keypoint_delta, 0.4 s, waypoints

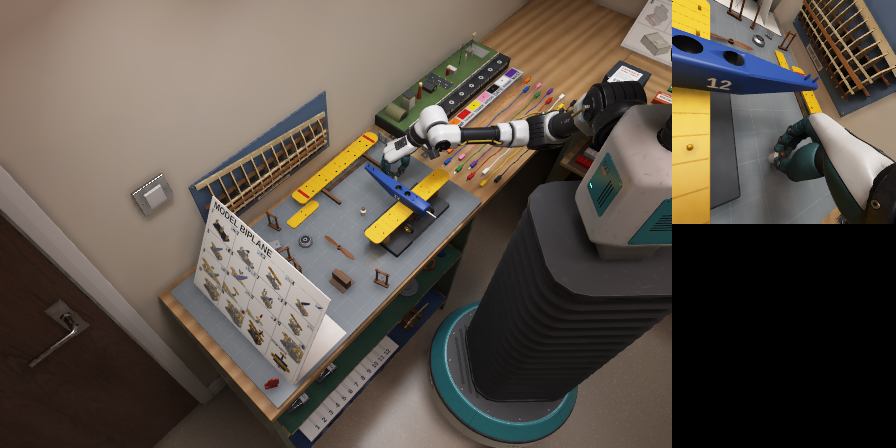R 142 1171 993, 1 100 0, -99 1 -10, 4, tips 15 39 124, 24 58 125, 6 59 126, -10 41 59, -22 40 54. Base. Camera 2071, -3 82 57, 100 4 0

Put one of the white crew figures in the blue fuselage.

R499441485493501502502501501t501506498i500498499m500495498r500500500l500501500 B500500500
